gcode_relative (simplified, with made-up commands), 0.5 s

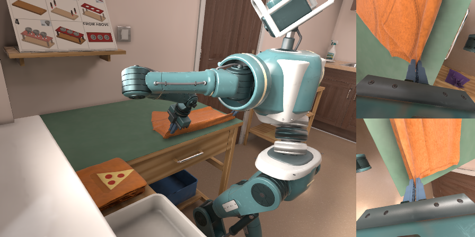R 351 -223 43, 44 -2 -90, 90 -3 44, 5. L 367 217 42, 44 0 -90, -90 4 -44, 4. Base. Camera -373 836 516, 69 -61 -39, -64 -77 7

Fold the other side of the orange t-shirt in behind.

T1 G91 G1 X-6.1 Y0.4 Z-5.6 A-0.2 B0.7 C0.0 S4.2
T2 G91 G1 X-6.6 Y0.0 Z-6.4 A0.1 B0.4 C0.0 S0.0
